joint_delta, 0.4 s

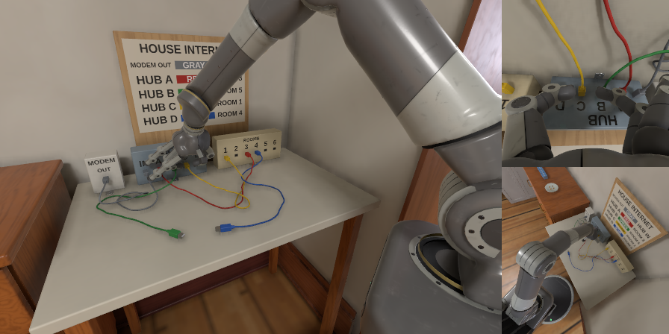R joints 0 36 -1 93 -28 28 -59, 784 -46 887, 48 -15 -86, 36 93 4, 32, tips 0 -29 158, 30 125 157, 0 27 160, -30 124 157. Torso joints 661. Base. Camera 164 402 1223, 55 -72 -42, -79 -61 1

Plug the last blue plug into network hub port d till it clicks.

R612396618645575436317498t500500500i500500500m500499500r500500500 B500500500
